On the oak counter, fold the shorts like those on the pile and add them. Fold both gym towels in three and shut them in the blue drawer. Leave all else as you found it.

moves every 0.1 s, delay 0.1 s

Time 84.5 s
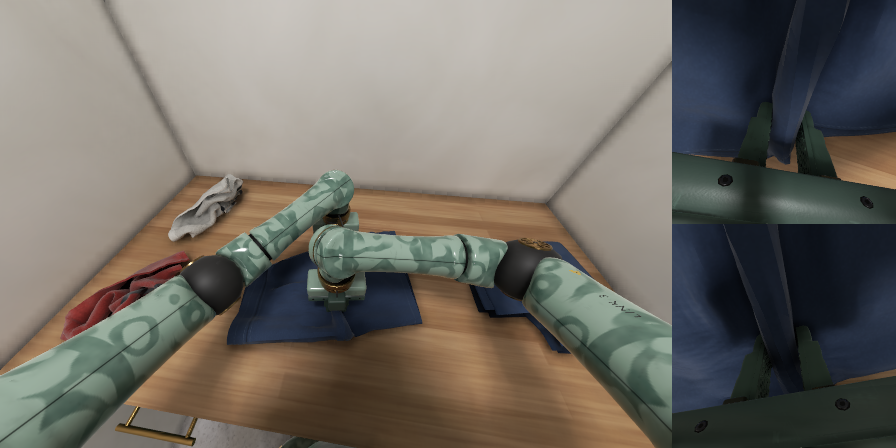C545 R503628310500600500600500502024e574573301 L502626351500600500400500499020e454579297 E500546

L500503500499500500497
R500502500500500500497
L499504499500500500497
R500503500500500500497 L499503499
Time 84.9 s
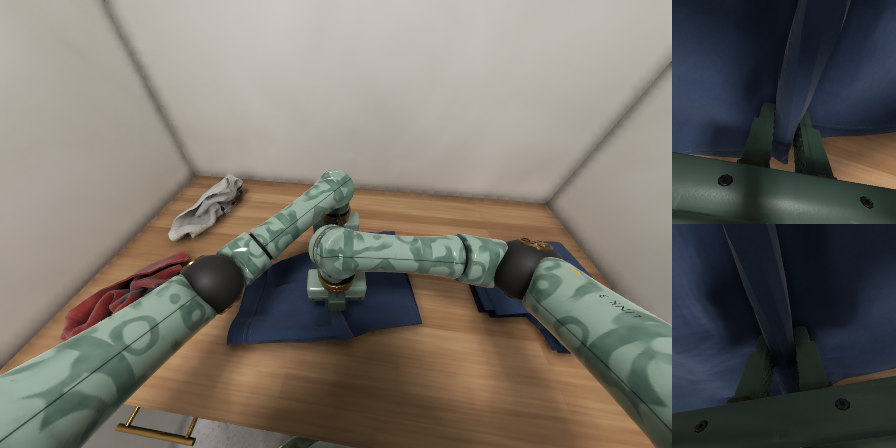C545 R503628310500600500600500502020e575573301 L503626351500600500400500498016e454579297 E500546

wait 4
L499504500
hold
hold
L498503500
hold
hold
R500502499
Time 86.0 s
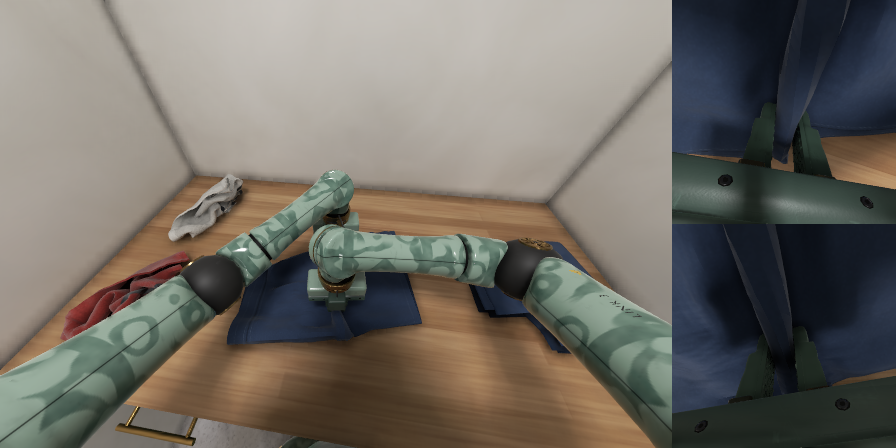C545 R503628310500600501600500502018e575573301 L502626351501600500400501498016e454579297 E500546

hold
R500503500500500500497
R499503500499500500496
hold
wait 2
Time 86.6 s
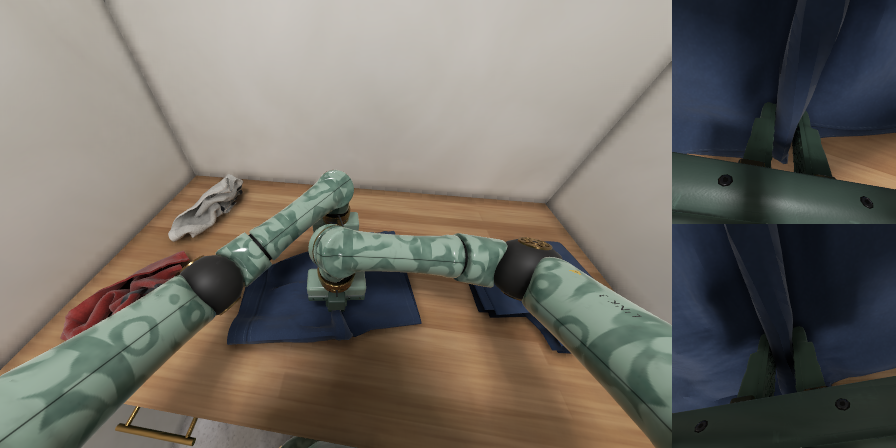C545 R503628310500600500600500502016e574573301 L502626351501600500400501498016e454579297 E500546

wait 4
R500503499500500500492 L499504499500500500492
R500503499500500500492 L499504499500500500492
R500503500500500500493 L498504500499500501495
R500503500500500500493 L498503500499500501495
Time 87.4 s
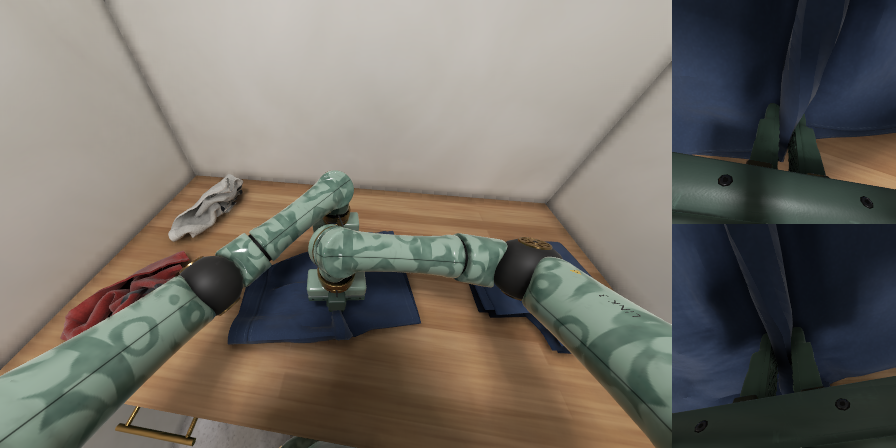C545 R503628310501600500600499502013e574573301 L503626351501600500400501499007e454579297 E500546

R500503500500500500493
R500503499500500500495
R500503499500500500495
R500503499500501501495
hold
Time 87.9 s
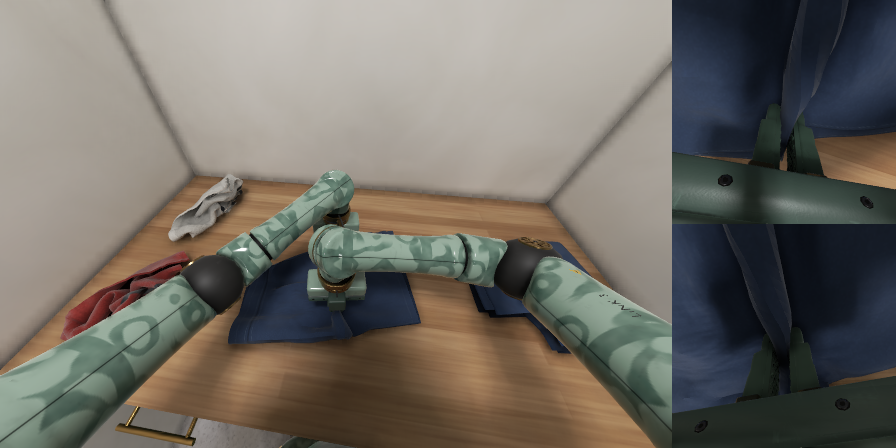C545 R503628310500600501600500502010e575573301 L502626351500600500400500499007e454578297 E500546

hold
hold
R499497499 L499497500
R499491499 L499491500
R500486499 L499486500
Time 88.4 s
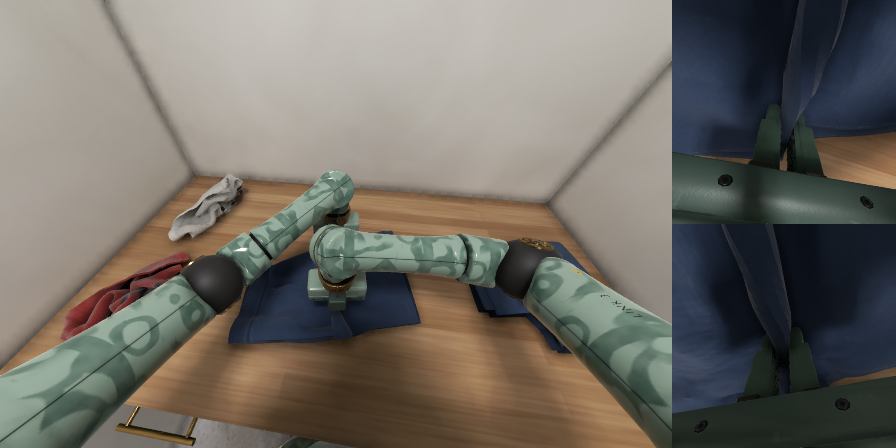C545 R503627309500600501600500502010e575571301 L502625351500600499400500498007e454578297 E500546

R500483499 L499483500
R500481499499500499500 L499481500
R500481499 L500481500
R500479499 L500480500
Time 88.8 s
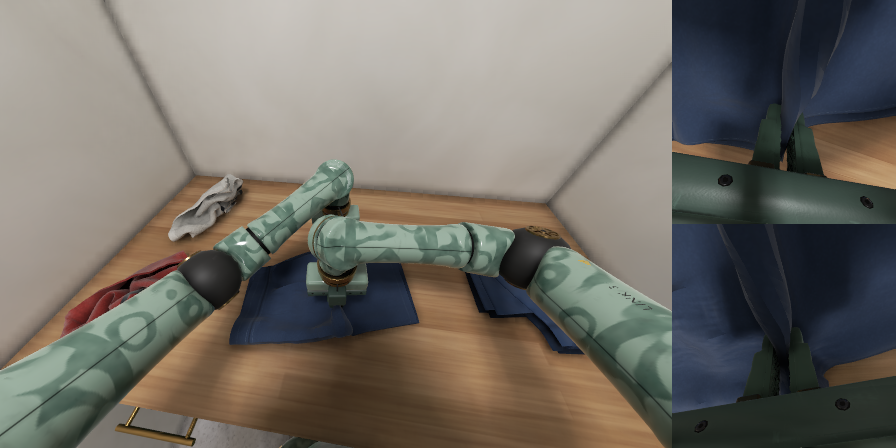C545 R503620309500600500600500502010e575566304 L502618351500600500400500498007e453576299 E500546

R500477499 L500477500
R500476499e500485505 L500475500
R500475499 L500474500
R500473499 L500472500501500500500
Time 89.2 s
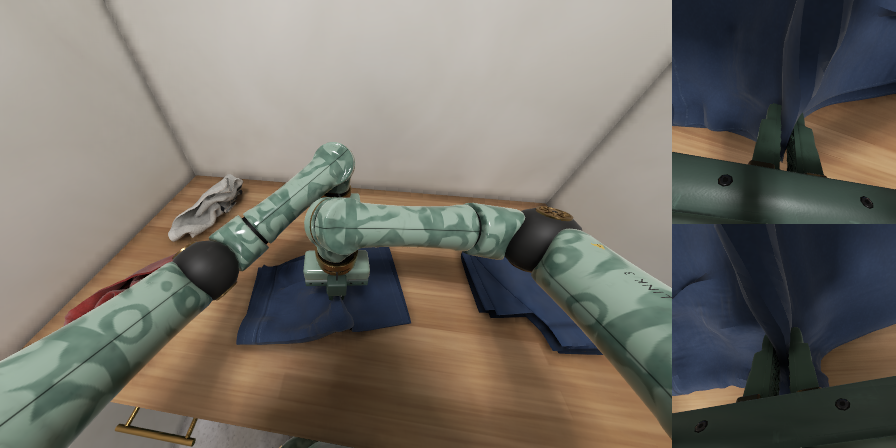C545 R503611309500600500600500502010e575560306 L502610351500600500400500498007e453573301 E500546

R500472499 L500471500
R500471499 L500470499e493476510
R500470499 L500469499e491470511
R500469499 L500469500e492468511
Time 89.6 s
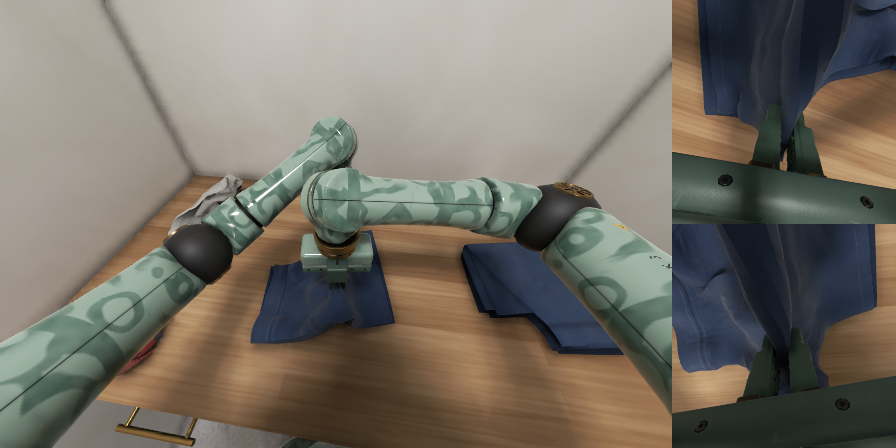C545 R503598310500600500600500502010e575548308 L502597351500600501400500498007e449562305 E500546

R500470499 L500469500
R500470499 L500469500
R500471499e499479501 L500470500
R500472499 L500472499e498472505
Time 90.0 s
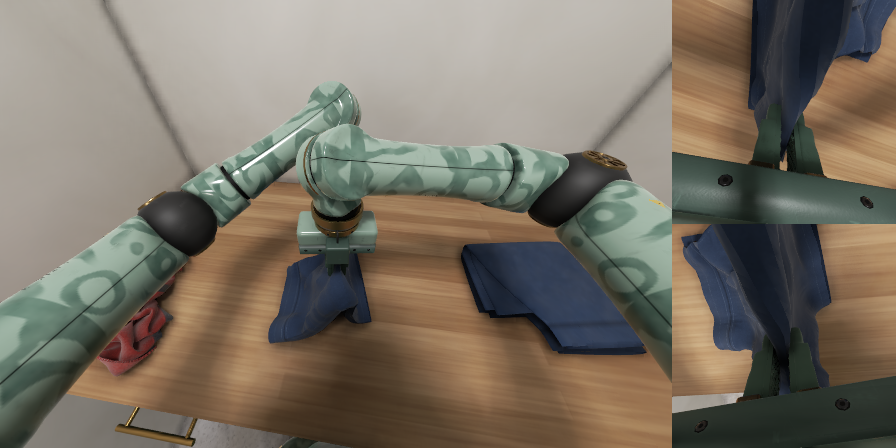C545 R503586310500600500600500502010e574538309 L502585351500600501400500498007e448552308 E500546

R500474499 L500473500
R499475499 L500473500
R500477499 L500476499
R500478499 L500478500
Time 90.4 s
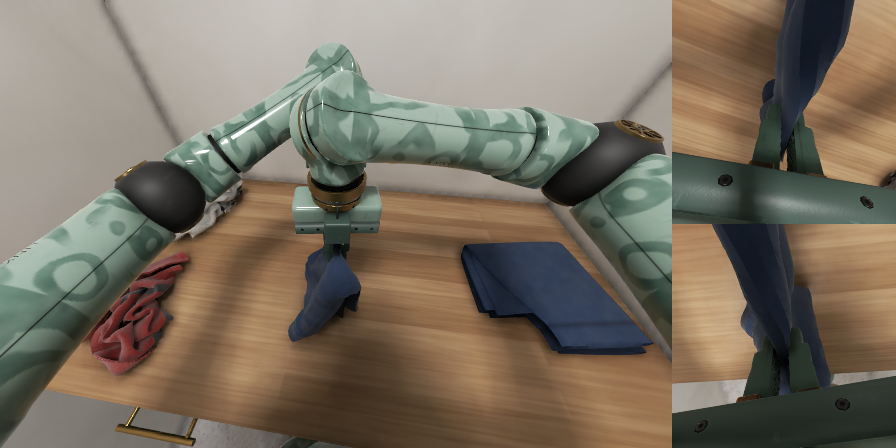C545 R503575310500600500600500502010e574530308 L502574351500600501400500498007e448542309 E500546

R500479499 L500479500
R500481499 L500481499e499479500
R500483499500499500500 L500482499
R500484499e500490498 L500483500
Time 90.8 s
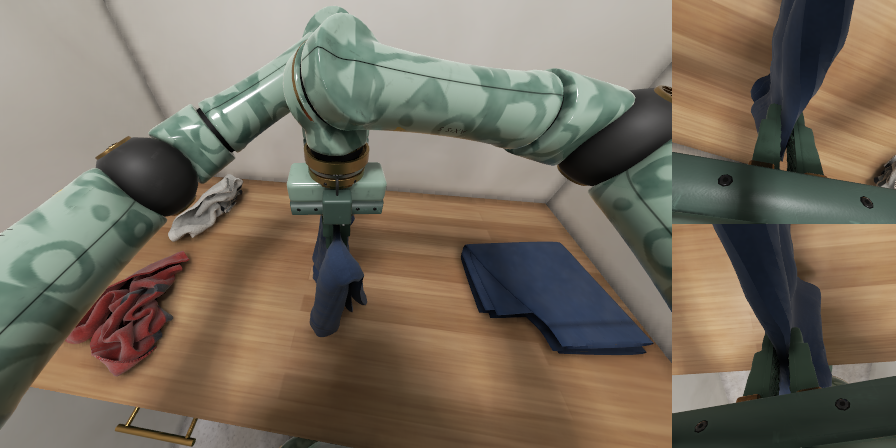C545 R503567310500600500600500502010e574523307 L502566351500600501400500498007e448534309 E500546

R500485499e499491498 L500485500
R500490499e499495499 L500490500
hold
hold
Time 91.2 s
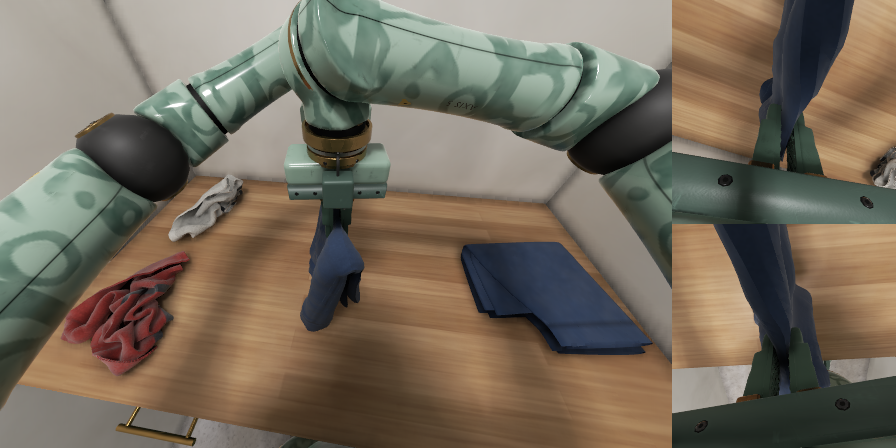C545 R503563310500600500600500503010e574521307 L502561351500600501400500498007e448531309 E500546

hold
hold
L500499499500500500500
hold
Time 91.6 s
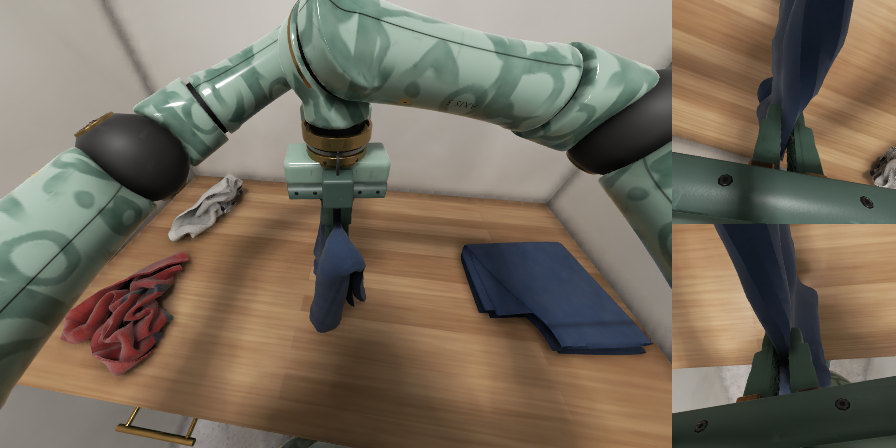C545 R503562310500600500600500503010e573521307 L502561351500600500400500498007e448531308 E500546

hold
R503499500500498500500 L500499500500498500500
R507499501500495500500 L499499502500495500500
R510499503500492500500 L499499503500492500500
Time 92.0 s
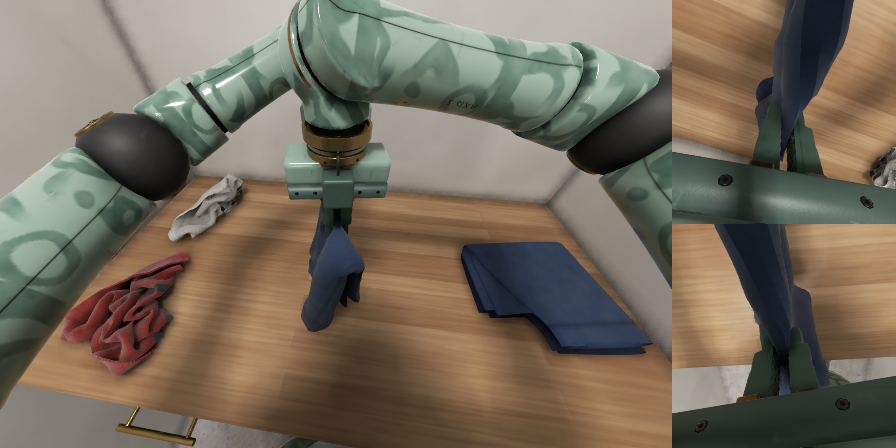C545 R504562310500600500600500505010e575522307 L502561351500600500400500496007e449531308 E500546

R512499504500491500500 L499500503500491500500
R512499504500491500500 L499499503500490500500
R512499504500491500500 L498499503500490500500
R512499505500490500500 L499499503500490500500
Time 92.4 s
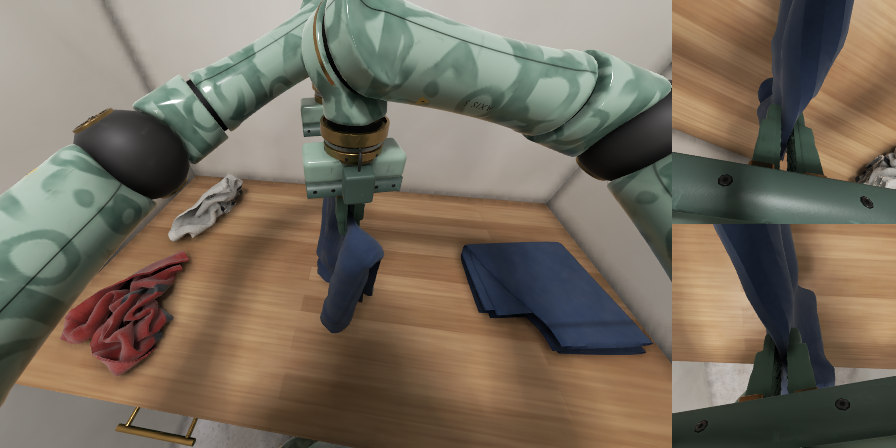C545 R508562312500600500599500517007e579524306 L502561353500600500402500482007e449529308 E500546

R513499505500489500500 L498500503500490500500
R514499506500489500500 L498499502500489500500
R515499507500489500500e510509499 L498499502500488500500
R515499508500488499500e511506498 L499499502500488500500
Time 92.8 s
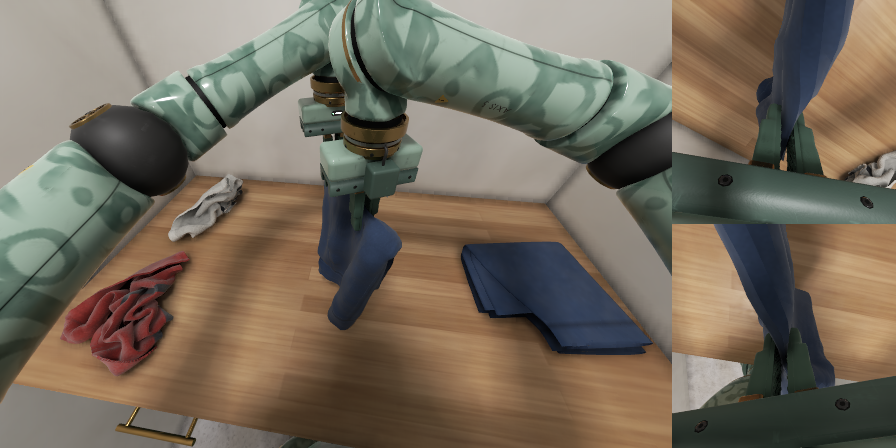C545 R513562315500600500595500530007e583526306 L501561354500600500405500470007e449529308 E500546

R515499508500487499500e512502497 L499499502500487501500
R516499509500486500500e513501496 L499498501500486501500
R517499510500486500500e513503496 L499499500500486500500
R518499512500485500500e514501495 L499499500500485500500
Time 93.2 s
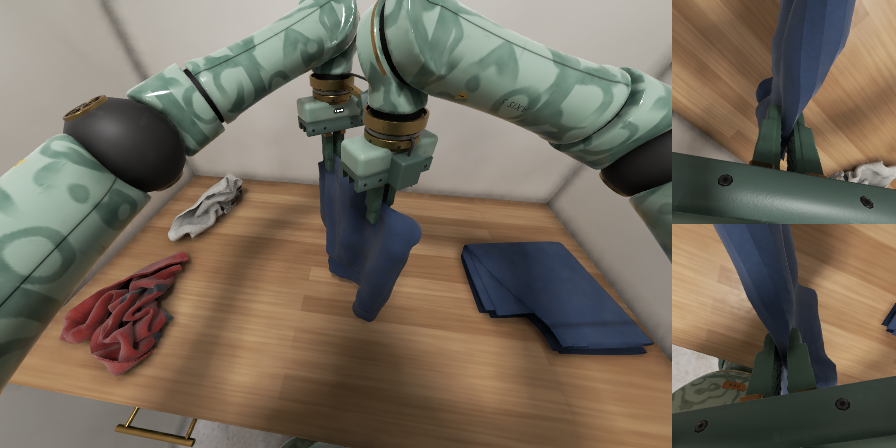C545 R521562319500600499587500550007e589528304 L501561355500600500413499450007e449527308 E500546

R517500512500484500500e513499495 L499500500500485500500
R517499513500484500500e512499495 L500499499500484500500
R518498514501484500500e511499495 L500499499500483500500
R518498515501483500500e511499495 L501499498500483500500
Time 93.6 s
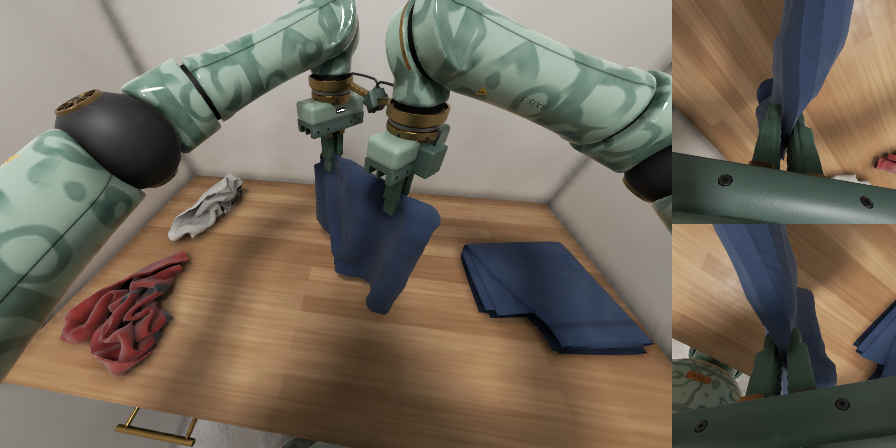C545 R528562325500600499573501568007e594528302 L500561355500600500427500432007e448525308 E500546

R518499516500483500500e508503497 L501500498500483501500
R517499518500482500500e506504498 L502499497500482501500
R516499518500482500500e505502498 L503499497500482500500
R516499518501482500500e504500498 L503499496500482500500
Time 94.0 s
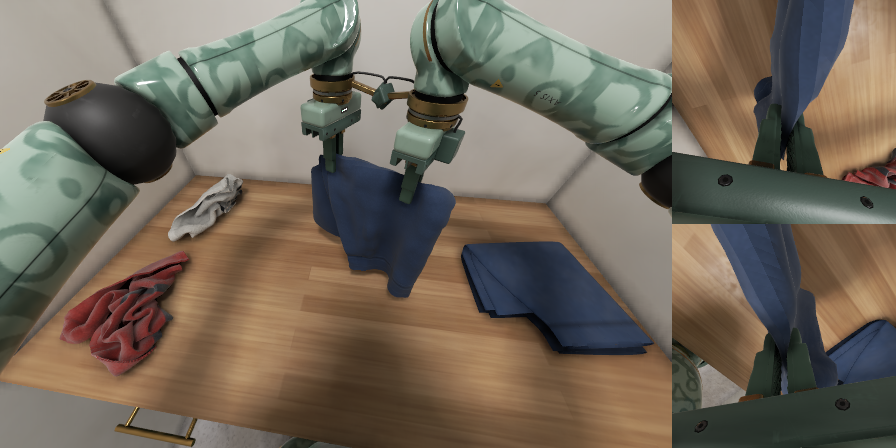C545 R535562332500600499554501584007e597529301 L501561354500600500446500416007e448523307 E500546

R516498518501482500500e504500498 L504499495500482500500
R515499519501482500500e502500499 L505499495500482500500
R514499519501482500500e500499500 L506499495500482500500
R512499519501483500500e497501502 L506499495499483500500
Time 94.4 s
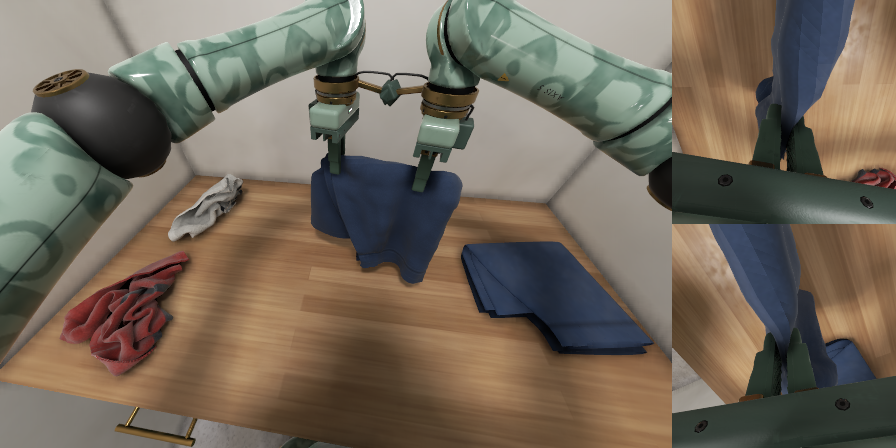C545 R542562340500600499530501595007e598529300 L503561353500600500470500405007e448521307 E500546

R511499518501483500500e497503502 L507499495499483500500
R511499519501483500500e495501503 L508499495500483501500
R510498518501484500500e495501503 L508498495500484500500
R509498517500484500500e494501503 L508499495500485500500
